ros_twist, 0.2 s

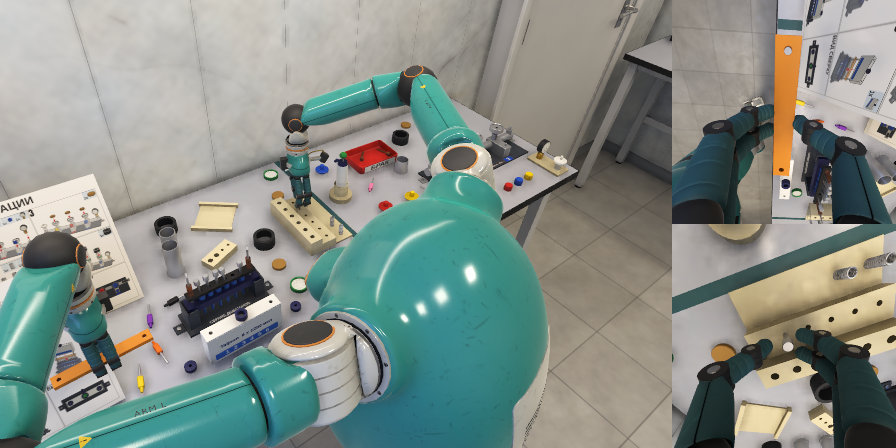R 481 -328 62, -7 5 -100, -81 58 8, 25, tips 0 -21 146, 12 21 147, -12 20 147. L 402 323 194, 0 0 -100, 94 -34 0, 17, tips 0 17 145, 12 -17 147, -12 -16 147. Base. Camera -146 509 924, 38 -63 -67, -84 -55 4

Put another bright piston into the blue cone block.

right_twist: {linear: {x: 0.000, y: 0.000, z: -0.016}, angular: {x: 0.00, y: 0.00, z: 0.00}}
right_gripper: {position: 0.025}
right_thumb: {thumb_x: 0.000, thumb_y: 0.000, thumb_z: 0.000}
right_index: {index_x: 0.000, index_y: 0.000, index_z: 0.000}
right_middle: {middle_x: 0.000, middle_y: 0.000, middle_z: 0.000}
left_twist: {linear: {x: 0.000, y: 0.000, z: 0.000}, angular: {x: 0.00, y: 0.00, z: 0.00}}
left_gripper: {position: 0.002}
left_thumb: {thumb_x: 0.000, thumb_y: 0.000, thumb_z: 0.000}
left_index: {index_x: 0.000, index_y: 0.000, index_z: 0.000}
left_middle: {middle_x: 0.000, middle_y: 0.000, middle_z: 0.000}
cmd_vel: {linear: {x: 0.000, y: 0.000}, angular: {z: 0.00}}
